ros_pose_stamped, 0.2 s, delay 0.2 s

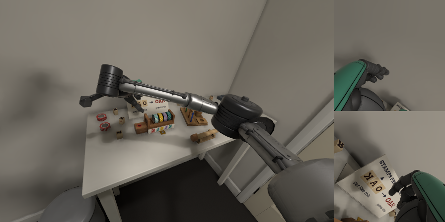R 636 -143 120, 12 -54 -84, 97 -10 20, 42, tips 15 7 124, 15 85 125, 7 44 74, -10 40 65, -22 40 58. L 455 80 413, 55 -78 -32, -80 -60 9, 96, tips 15 12 123, 21 -106 124, 4 -106 125, -13 -107 122, -28 -104 102. Base. Head -25 21. Camera 198 -39 386, 73 -40 -55, -41 -91 11
right_pose: {position: {x: 0.6357, y: -0.1429, z: 0.1196}, orientation: {x: 0.728, y: 0.622, z: -0.133, w: 0.254}}
right_gripper: {position: 0.0421}
right_thumb: {thumb_x: 0.0147, thumb_y: 0.0075, thumb_z: 0.1242}
right_index: {index_x: 0.0151, index_y: 0.0854, index_z: 0.1253}
right_middle: {middle_x: 0.0066, middle_y: 0.0437, middle_z: 0.0739}
right_ring: {ring_x: -0.0102, ring_y: 0.0401, ring_z: 0.0645}
right_little: {little_x: -0.0219, little_y: 0.0396, little_z: 0.0577}
left_pose: {position: {x: 0.4546, y: 0.0799, z: 0.4133}, orientation: {x: 0.736, y: -0.340, z: 0.506, w: 0.294}}
left_gripper: {position: 0.0960}
left_thumb: {thumb_x: 0.0150, thumb_y: 0.0120, thumb_z: 0.1231}
left_index: {index_x: 0.0211, index_y: -0.1056, index_z: 0.1242}
left_middle: {middle_x: 0.0040, middle_y: -0.1062, middle_z: 0.1253}
left_ring: {ring_x: -0.0126, ring_y: -0.1069, ring_z: 0.1215}
left_little: {little_x: -0.0282, little_y: -0.1044, little_z: 0.1022}
base: {forward: 0.0000, left: 0.0000, turn_left: 0.000}
head: {pan: -0.436, tilt: 0.358}

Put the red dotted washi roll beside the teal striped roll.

right_pose: {position: {x: 0.6793, y: -0.0710, z: 0.1236}, orientation: {x: 0.826, y: 0.543, z: 0.070, w: 0.131}}
right_gripper: {position: 0.0420}
right_thumb: {thumb_x: 0.0147, thumb_y: 0.0076, thumb_z: 0.1242}
right_index: {index_x: 0.0152, index_y: 0.0851, index_z: 0.1253}
right_middle: {middle_x: 0.0066, middle_y: 0.0437, middle_z: 0.0741}
right_ring: {ring_x: -0.0102, ring_y: 0.0401, ring_z: 0.0659}
right_little: {little_x: -0.0218, little_y: 0.0396, little_z: 0.0593}
left_pose: {position: {x: 0.4547, y: 0.0798, z: 0.4134}, orientation: {x: 0.736, y: -0.340, z: 0.506, w: 0.294}}
head: {pan: -0.438, tilt: 0.357}
